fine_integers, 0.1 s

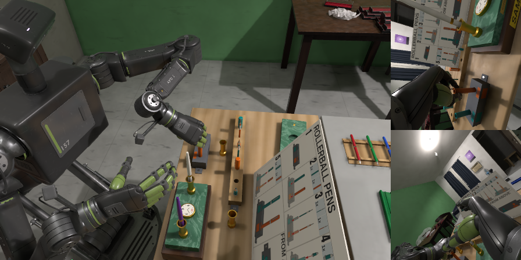R 427 -77 289, -1 100 0, 97 1 24, 96, tips 15 -12 123, 21 106 124, 4 106 125, -13 107 122, -28 104 102. L 426 185 101, 15 51 -85, -97 26 -2, 2, tips 15 -36 125, 16 -60 126, 7 -44 70, -10 -41 62, -21 -40 56. Camera 726 -404 801, -34 64 -69, 91 42 -5
42664,-7738,28852,-10715,-13891,-13771,9600,1493,-1201,12307,2112,10563,12425,394,10631,12533,-1255,10666,12163,-2815,10435,10224,42574,18538,10083,-16232,20991,4412,159,1488,-3562,12485,1581,-6029,12596,659,-4413,6998,-1014,-4087,6206,-2140,-3962,5624

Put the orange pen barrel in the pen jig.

42664,-7734,28853,-10710,-13900,-13778,9600,1492,-1200,12307,2112,10562,12425,393,10631,12533,-1256,10666,12164,-2815,10434,10224,42585,18476,9461,-16236,20996,4412,0,1569,-4001,12396,1642,-5559,12475,653,-4405,6978,-1048,-4026,6266,-2102,-3958,5615
